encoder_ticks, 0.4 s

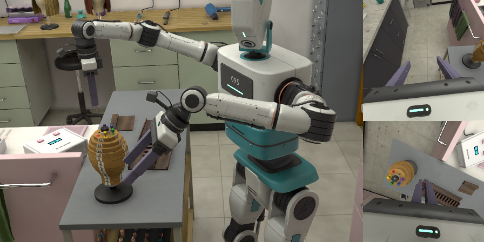R joints 115 26 -98 52 106 -107 40, 574 -246 319, 0 0 -100, -22 -98 0, 9. L joints 117 56 -101 95 -90 58 21, 632 252 325, 66 -24 -71, -35 -94 -1, 91. Torso joints 403. Base. Camera 946 1288 994, -37 -81 -45, -90 44 -6
3358,2342,935,2640,3254,834,2498,9,3378,2681,904,3127,1030,2712,2292,91,403,0,0,2048

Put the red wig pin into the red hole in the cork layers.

3356,2258,947,2531,3247,814,2443,0,3377,2682,904,3127,1030,2712,2291,91,403,0,0,2048
